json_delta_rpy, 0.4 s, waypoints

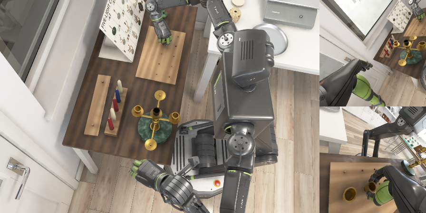R 299 -499 45, 1 0 -100, -59 81 0, 23, tips 15 27 124, 24 65 125, 6 65 125, -10 40 64, -21 39 58. L 361 323 400, 0 0 -100, -76 64 0, 96, tips 15 12 123, 21 -106 124, 4 -106 125, -13 -107 122, -28 -104 102. Base. Camera 382 533 1448, -4 -41 -91, -100 -1 5

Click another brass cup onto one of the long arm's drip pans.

{"right": {"position": {"x": -1.3, "y": 24.6, "z": 36.5}, "rotation": {"roll": 0.1, "pitch": 0.1, "yaw": -1.7}, "grip": 0.08, "thumb": {"thumb_x": 1.0, "thumb_y": 18.4, "thumb_z": -5.1}, "index": {"index_x": -1.8, "index_y": -10.1, "index_z": -3.0}, "middle": {"middle_x": 0.1, "middle_y": -9.1, "middle_z": -3.1}, "ring": {"ring_x": 0.0, "ring_y": 0.0, "ring_z": -4.3}, "little": {"little_x": 0.3, "little_y": 0.5, "little_z": -3.6}}, "left": {"position": {"x": 0.2, "y": -0.2, "z": 0.0}}}
